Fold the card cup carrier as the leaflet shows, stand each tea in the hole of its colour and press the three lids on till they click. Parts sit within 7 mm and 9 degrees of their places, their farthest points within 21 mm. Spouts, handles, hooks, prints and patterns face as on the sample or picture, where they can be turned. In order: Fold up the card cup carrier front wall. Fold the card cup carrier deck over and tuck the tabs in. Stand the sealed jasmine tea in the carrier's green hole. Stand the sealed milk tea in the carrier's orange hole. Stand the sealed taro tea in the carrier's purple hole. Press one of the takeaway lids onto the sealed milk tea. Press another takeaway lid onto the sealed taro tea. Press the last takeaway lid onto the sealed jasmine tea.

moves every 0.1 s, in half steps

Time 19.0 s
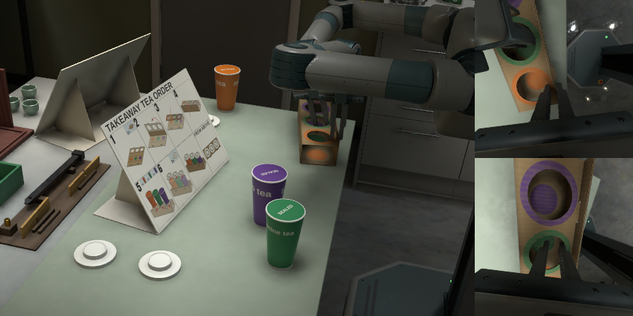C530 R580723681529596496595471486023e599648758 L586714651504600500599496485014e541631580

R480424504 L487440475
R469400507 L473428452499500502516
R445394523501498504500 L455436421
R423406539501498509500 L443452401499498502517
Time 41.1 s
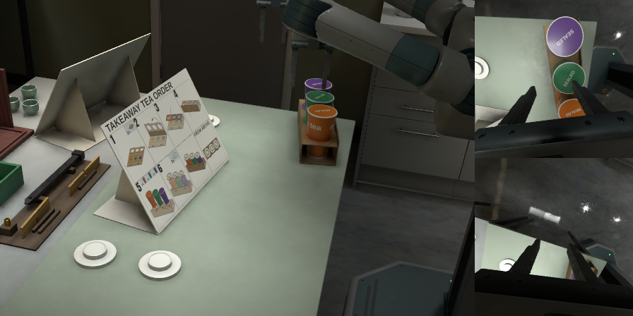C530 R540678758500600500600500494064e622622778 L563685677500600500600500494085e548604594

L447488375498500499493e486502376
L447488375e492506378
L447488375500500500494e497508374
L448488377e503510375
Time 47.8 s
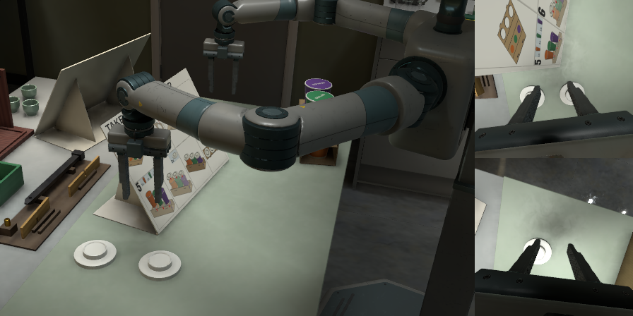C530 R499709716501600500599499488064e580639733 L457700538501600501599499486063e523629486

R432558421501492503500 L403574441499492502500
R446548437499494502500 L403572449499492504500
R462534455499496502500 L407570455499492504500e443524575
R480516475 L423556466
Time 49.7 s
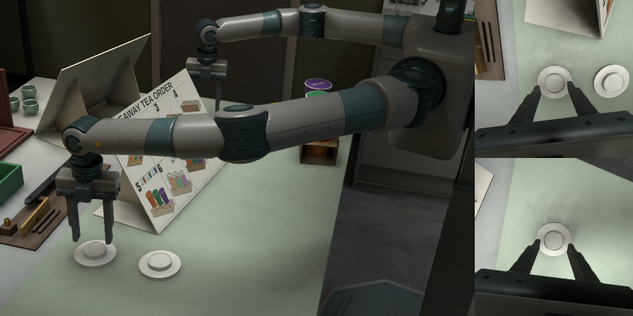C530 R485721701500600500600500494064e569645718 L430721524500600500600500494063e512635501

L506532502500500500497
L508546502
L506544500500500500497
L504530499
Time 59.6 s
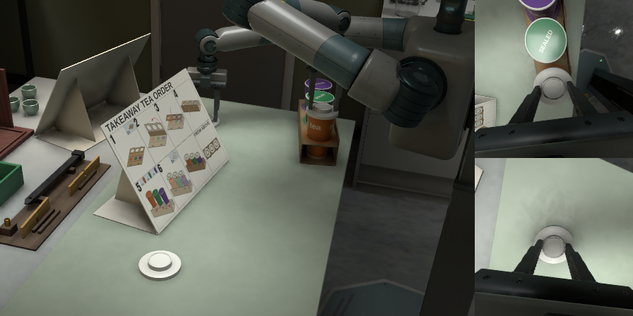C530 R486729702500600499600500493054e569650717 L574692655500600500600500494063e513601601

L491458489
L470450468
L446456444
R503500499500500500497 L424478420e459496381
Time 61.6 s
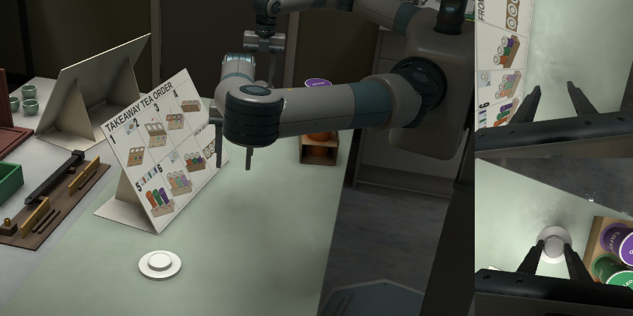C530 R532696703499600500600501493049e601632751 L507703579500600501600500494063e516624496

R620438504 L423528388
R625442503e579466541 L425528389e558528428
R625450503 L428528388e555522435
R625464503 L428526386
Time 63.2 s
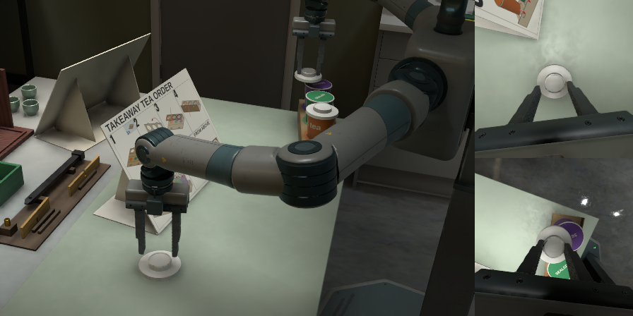C530 R567684704500600499600500493049e628625763 L468721516500600501600500494063e539637470

hold
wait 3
L503496503
hold
hold
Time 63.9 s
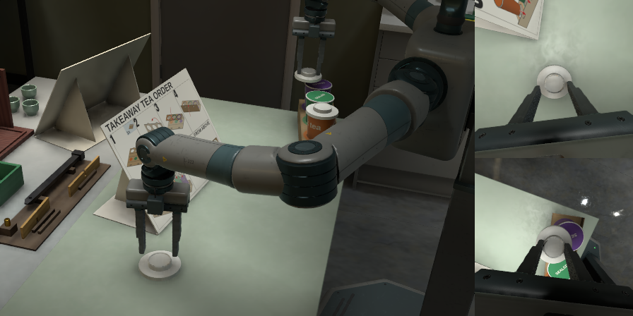C530 R567684704500600500600500493049e628625763 L469721516499600500600501494063e539637470

hold
R517502505
R532508510 L502496501
R552518516
R559526520
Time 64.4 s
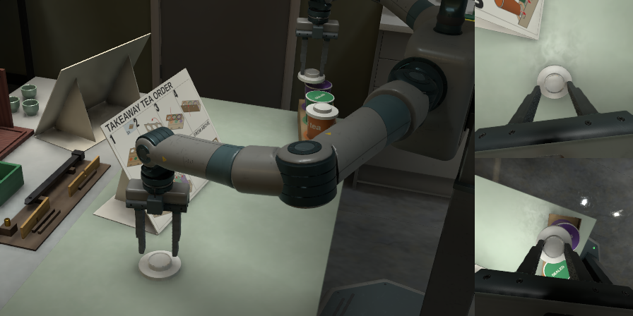C530 R571686705500600500600500493049e632626765 L468721516499600500600501494063e539637470

R545534516
R527536508
R510536503
R504534499
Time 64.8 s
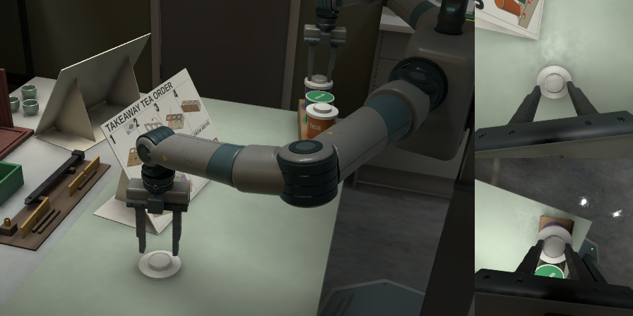C530 R577692707500600499600500493051e637630766 L469721516499600500600501494063e539637470

R502532501502500501508e497514501
R504538501e499516502
R504538501500500500508e501514503
R504532501
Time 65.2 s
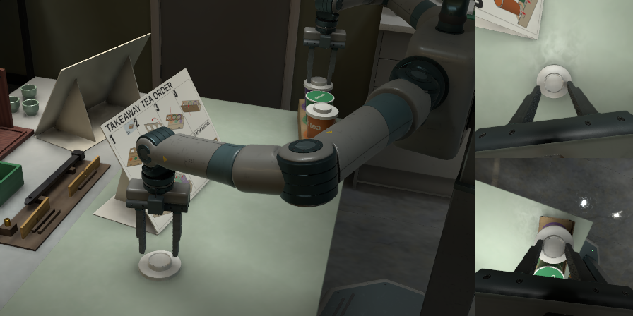C530 R577693707500600501600500493053e637630766 L469721516499600501600501494063e539636470

R504520501498500499508
R504508501
R504496501
R504484501
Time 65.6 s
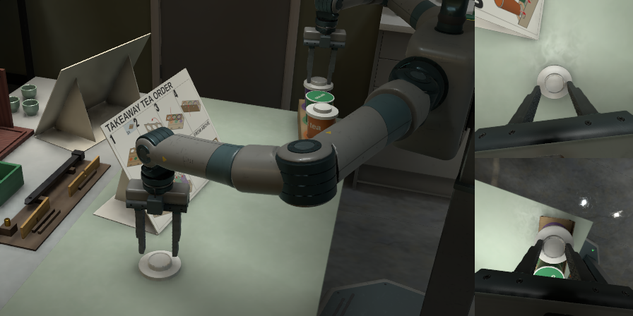C530 R577693707500600500600500493054e638630766 L468721516499600500600501494063e539637471

R504482501
hold
R503488499
R503492499500500500508
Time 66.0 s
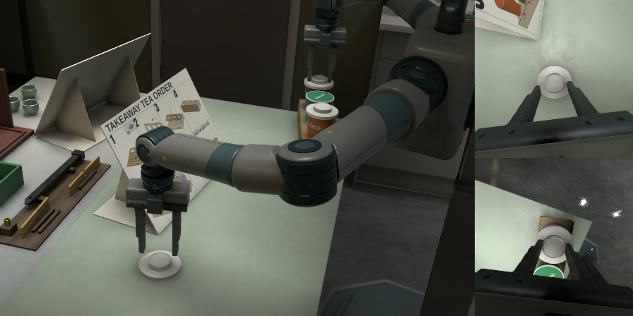C530 R577691707500600500600500493054e638629766 L468721516499600500600501494063e539637470

hold
hold
R502496501
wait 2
R502504501 L504516501
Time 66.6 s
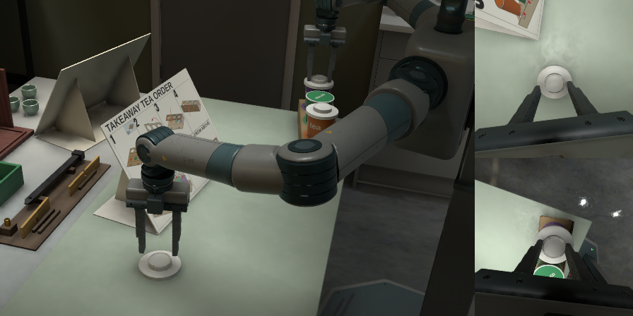C530 R577691707500600500600500493054e637629766 L468721516499600500600501494063e539637470

R502512501 L504532501500500500497
R502512501 L504544501
R503504499500500500510 L501542503502500501497
R504500501500500500509 L503528503
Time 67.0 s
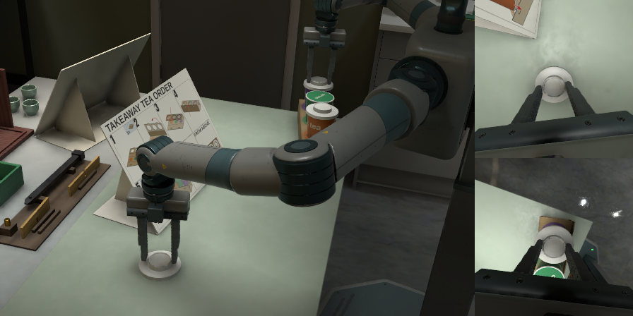C530 R577693707500600500600500493065e637630766 L469727516500600500600500494057e538638471

R504500501 L504512501500500500497
L502502501
R504496501 L502500501500500500497
R504484501
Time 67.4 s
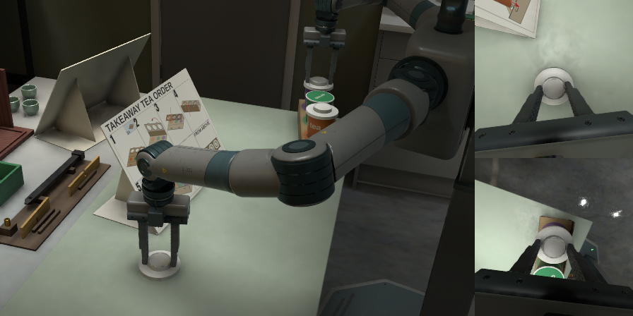C530 R577693707500600500600500493063e637630766 L469729516500600501600500494054e538638471

R503468503500500500512
R506442514
R510420530500500500529
R516406549 L502500501499500502497
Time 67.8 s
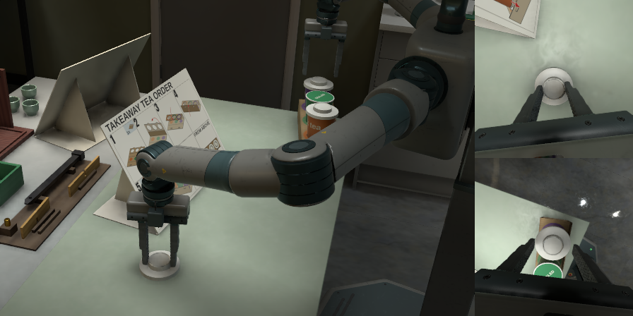C530 R577685709500600500600500493104e639626767 L469729516500600501600500494052e538638471

R520404565500498500509 L502498501499500502496
R523410574e558466503 L502498501499500502508
R521418574 L502494501
R519434560502500501500 L504478501500500500508
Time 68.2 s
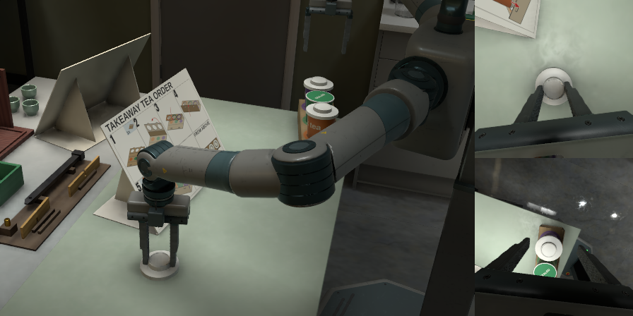C530 R581669721500600499600500494113e649620767 L469729516499600500600501494050e538638471

R514454542 L508460509
R509474524 L525442533
L544434562
L563438588e497486503
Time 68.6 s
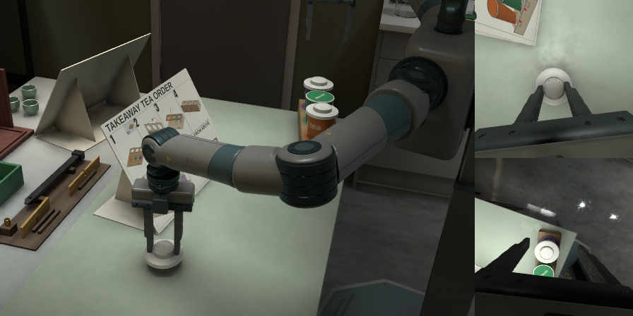C530 R582663726500600500600500494113e653619767 L472721521499600501600501494049e540637470

Re498496499 L573448604e486482510
L578458612501500498508
L580462613
L580462613
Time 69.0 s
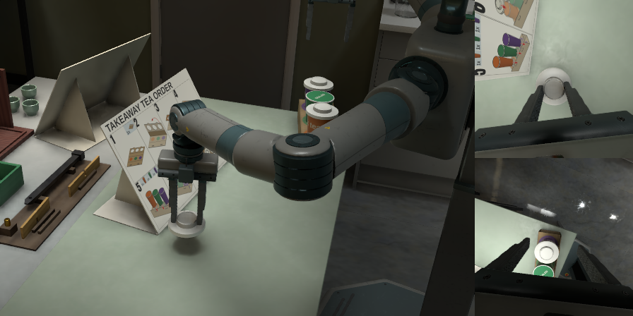C530 R582663726500600500600500494113e653618767 L484713539499600500600501494049e537635472

L580462613
L582462615e447472551
L582462615e442464558
L580462615e438460567
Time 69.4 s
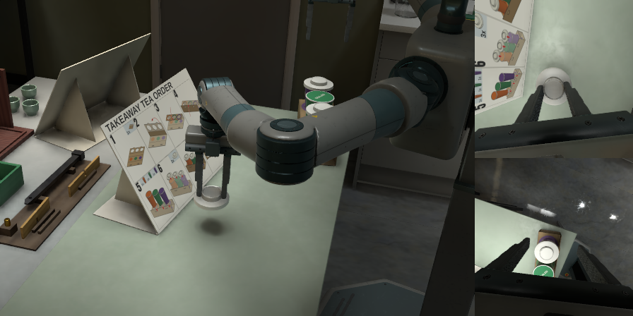C530 R582663726500600500600500494113e653618767 L498707559499600500600501494049e529631480

L580464613
L580462613
L582464613
L582464615
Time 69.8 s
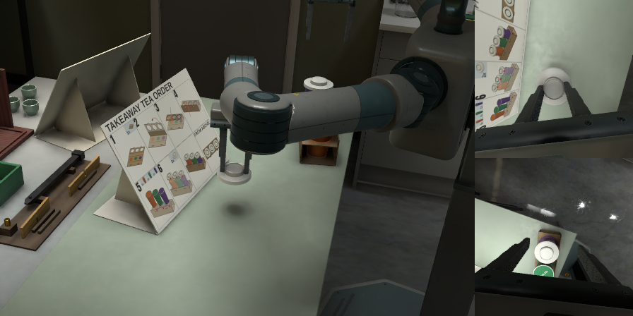C530 R582663726500600500600500494113e653619767 L511701578499600500600501494049e518624494

L580464615e434450624
L580462615
L580462613
L580464613
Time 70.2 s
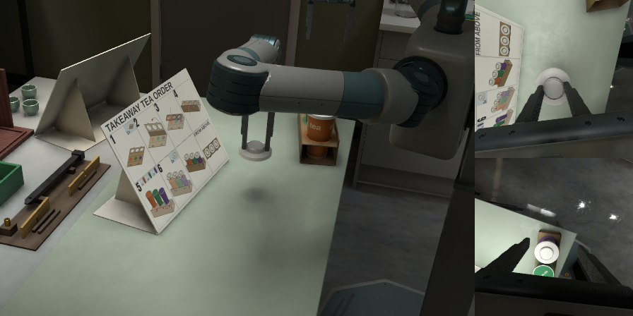C530 R582663726500600500600500494113e653618767 L525695598499600500600501494049e507615516

L580464613e466450651
R503498499 L580464613e476448652
L580462613e488448655
L580462613e496454654
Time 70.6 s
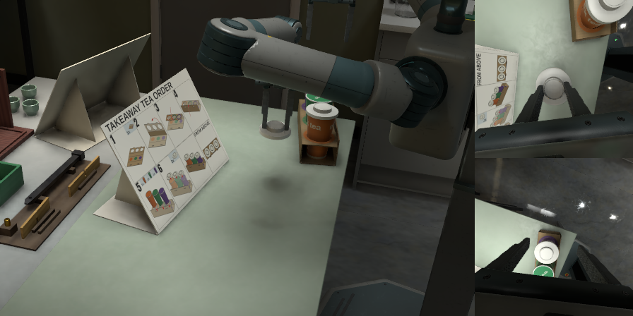C530 R582663726500600500600500494113e653618767 L538689617499600500600501494049e502606542

L580462613e507458653
L579464610e517462648
L579466610e527466644
L578472612e534472642
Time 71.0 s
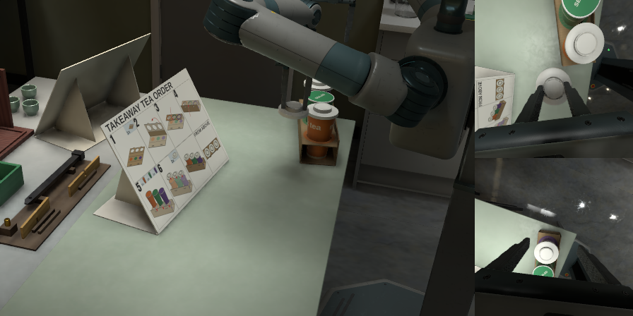C530 R582663727500600500600500494113e653618767 L550683634499600500600501494049e505598569

L580482613e539480640
L579492610e544490637
L575500603e545498625
L559510581e536508599
